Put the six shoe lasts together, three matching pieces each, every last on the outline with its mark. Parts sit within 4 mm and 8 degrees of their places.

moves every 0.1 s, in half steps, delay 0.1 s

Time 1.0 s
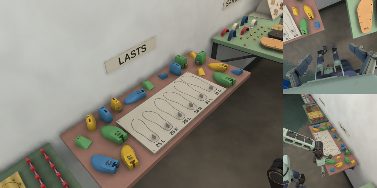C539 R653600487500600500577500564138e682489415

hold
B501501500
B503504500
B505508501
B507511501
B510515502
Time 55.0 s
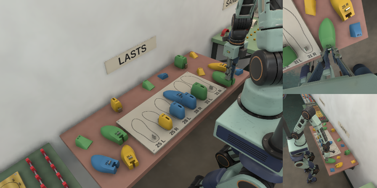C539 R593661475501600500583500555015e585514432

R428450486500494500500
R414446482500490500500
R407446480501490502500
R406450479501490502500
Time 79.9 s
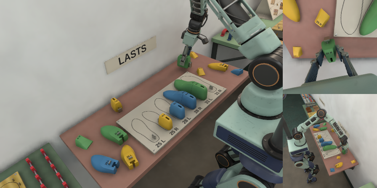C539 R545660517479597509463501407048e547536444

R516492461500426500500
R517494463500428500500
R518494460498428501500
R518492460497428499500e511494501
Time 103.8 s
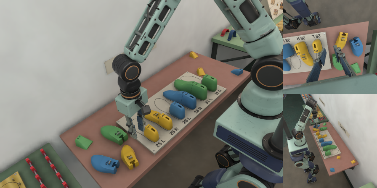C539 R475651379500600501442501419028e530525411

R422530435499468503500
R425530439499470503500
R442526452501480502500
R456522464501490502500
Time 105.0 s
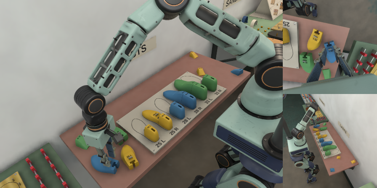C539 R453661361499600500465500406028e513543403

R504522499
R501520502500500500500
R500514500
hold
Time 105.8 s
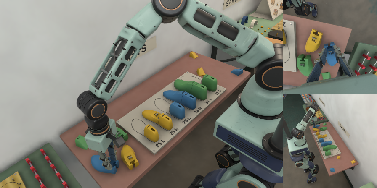C539 R454665361500600500466500406028e511545403

hold
hold
hold
hold
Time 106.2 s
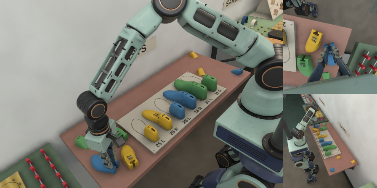C539 R454666361500600500466500406015e511545404

hold
R501490502
R501478504
R508460512
R521446525
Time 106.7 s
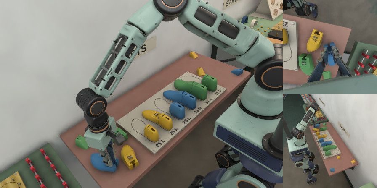C539 R454661362500600500466500406015e514542405

R539440546500504500500
R553446565500508500500
R563460574500512500500
R567472581501516497500
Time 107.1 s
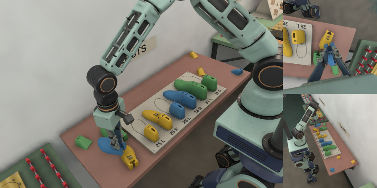C539 R465650375499600500460499408015e527529412

R568480583501518497500
R568482585499520498500
R570484584499520498500
R568484583502520499500
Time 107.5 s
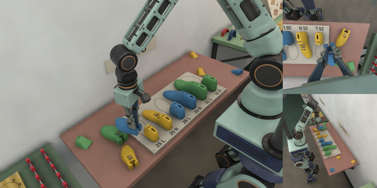C539 R481645394499600499447499415015e544519419

R565484582502520499500
R568484585501518497500
R571486586499518498500
R570488584500520500500
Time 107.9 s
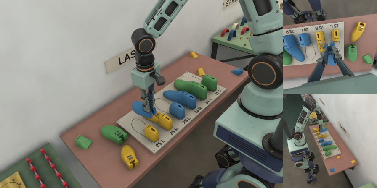C539 R495642413499600499436499424015e560512420

R570496584502518499500
R566508579501514497500
R554524568501508497500
R540538550502504499500
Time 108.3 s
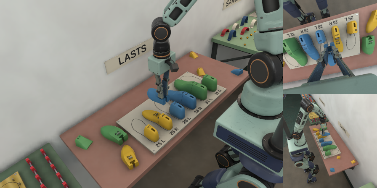C539 R510644430500600499428499431015e570510422

R522538528
R511532513
R501520504
R500514500
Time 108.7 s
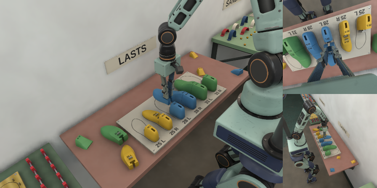C539 R513651434500600500427500431015e568513427

R500506500
hold
hold
R506504494
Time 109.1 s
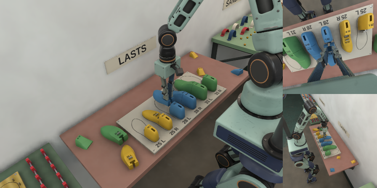C539 R513652434500600500427500431015e567514427

R511510488
R508514491501502502500
R503514497
R500516500
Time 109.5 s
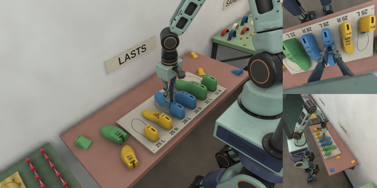C539 R514655432499600500427499432015e566514427

R500520500
R500520500
R502522499
R502526499
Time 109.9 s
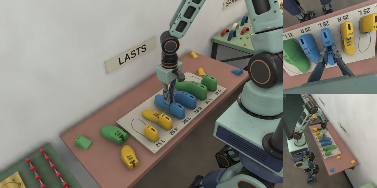C539 R514658432499600500427499432015e564515429

R502526499
R500526500
R502524499
R502518499
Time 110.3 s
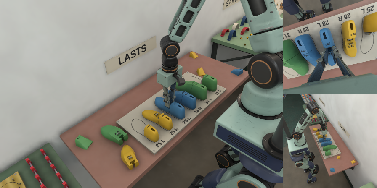C539 R514663432499600501427500432015e560518430

hold
hold
R500508500
R500502500497500499511
R500500500
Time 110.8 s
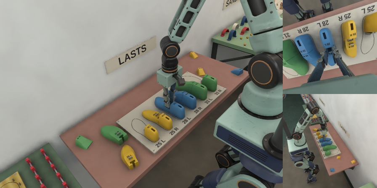C539 R514663432499600501427500432016e561518430

hold
hold
hold
hold
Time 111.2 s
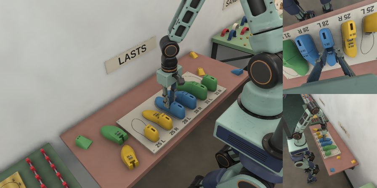C539 R514662432500600500427500432026e561518431

R503488503
R505472509
R516456522
R527450542500502500523
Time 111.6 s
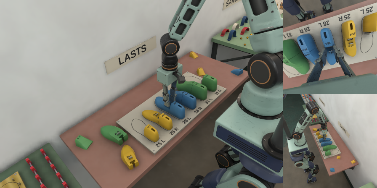C539 R515658434499600500427500432026e566515429

R542460564500508500500
R552476580500516500500
R556492587500520500500
R559502588499524498500
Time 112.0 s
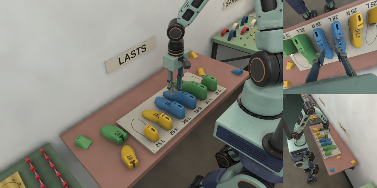C539 R525651448499600500421499438049e578513429

R561508589499526498500
R559510590502526499500
R559510588502526499500
R559508588502526499500
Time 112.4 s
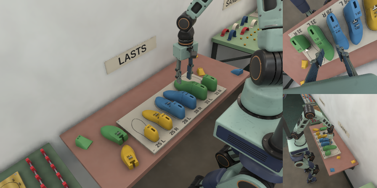C539 R538652468499600500411499455049e586516436

R559508590502526499500
R559510590502524499500
R558512586502524499500
R558514586502524499500
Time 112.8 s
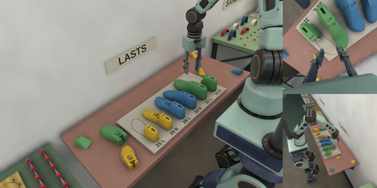C539 R551654488499600500404499473049e592522443

R558520584502520499500
R552526580502514499500
R539530561502508499500
R526532540
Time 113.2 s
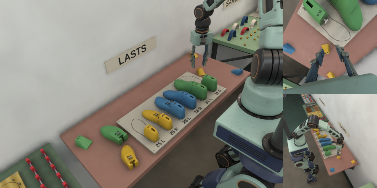C539 R563659506499600500401499486049e597531451

R513528521
R504518507
R501508502
hold
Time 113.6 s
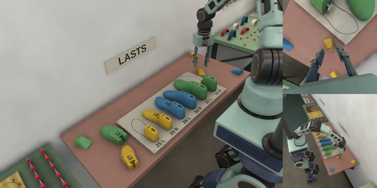C539 R566664510500600500401500486049e598534454

hold
hold
R499516498
R497532499497500499500
R498536501
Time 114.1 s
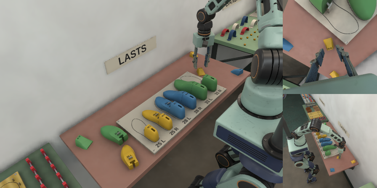C539 R566667509500600500401500487049e597536456

R501530502
R502520499
hold
hold
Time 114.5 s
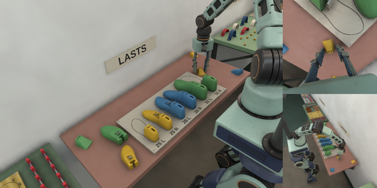C539 R566672510500600500401500486049e597539458

R499500498502500499472
hold
hold
hold
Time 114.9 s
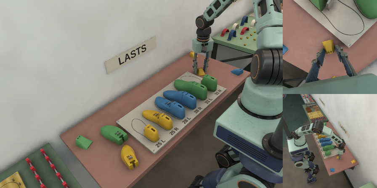C539 R565673509501600500401501486037e596539458

hold
hold
hold
hold
R500490500
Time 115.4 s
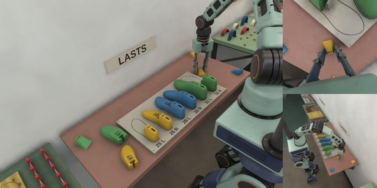C539 R565673509501600500401501486036e596539458

R497478499
R493462492
R487448481498504501500
R474440460498510501500
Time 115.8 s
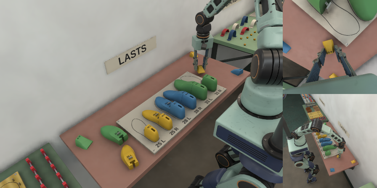C539 R564665508500600500401500488036e596533454

R461444439500520500500
R450456426500536500500
R444470422498552501500
R444482422498564501500
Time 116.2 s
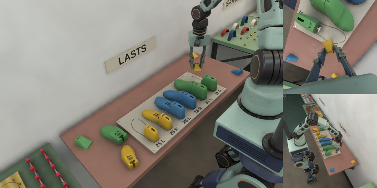C539 R555655495500600501400500508036e591524445

R447490423498570501500
R447492423498574501500
R447492423498576501500
R447490423498576501500
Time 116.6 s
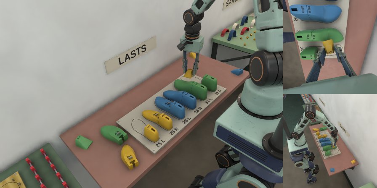C539 R542653475500600501423499564036e577515432

R447490423498574501500
R447492423498574501500
R447492423498574501500
R447492423500576500500
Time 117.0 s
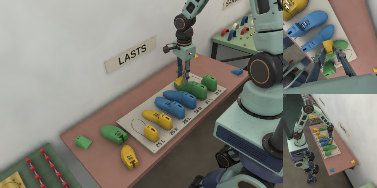C539 R532651460500600500463499593036e570511424

R447492425500574500500
R447492425498574501500
R449492422498574501500
R447492423498574501500
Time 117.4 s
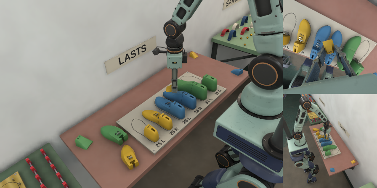C539 R519649441500600501526499597036e561508411

R446494421498572501500
R444500420500562500500
R444510420500550500500
R452524432498532501500
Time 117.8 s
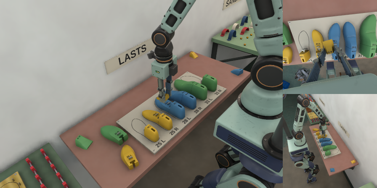C539 R506649423501600501567499574036e554508402

R466534450499516503500
R480534471
R491528486
R496522495
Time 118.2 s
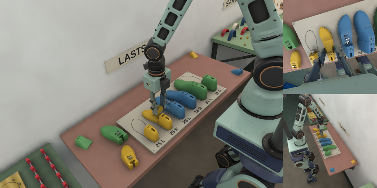C539 R501656416500600501572500569036e546512401

R500512500
R500506500
R500502500
hold
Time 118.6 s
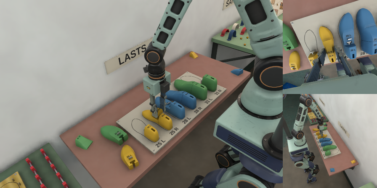C539 R501658416500600500572500569036e545513402

hold
R503504497499502498500
R506510492497502499500
R504514494
R503514497
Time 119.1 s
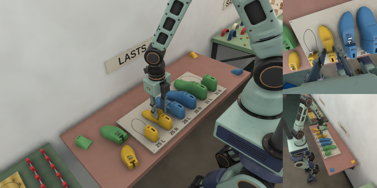C539 R502659415500600500573500569036e544513402

R502516499
R500516500
R500516500
R500520500
